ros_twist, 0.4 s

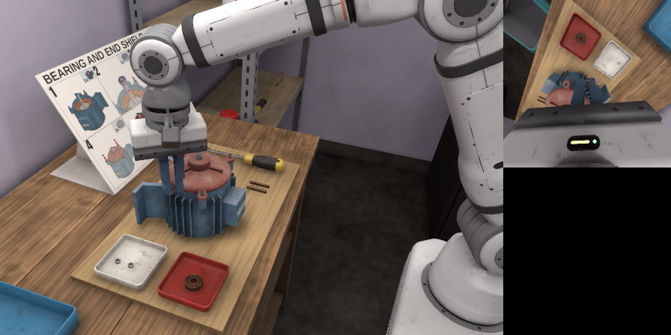R 570 202 187, -1 0 -100, 69 72 -1, 9. Camera 227 622 602, 35 -74 -57, -89 -46 5

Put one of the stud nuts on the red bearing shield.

twist: {linear: {x: -0.054, y: -0.107, z: 0.010}, angular: {x: 0.03, y: 0.00, z: 1.83}}
gripper: {position: 0.000}
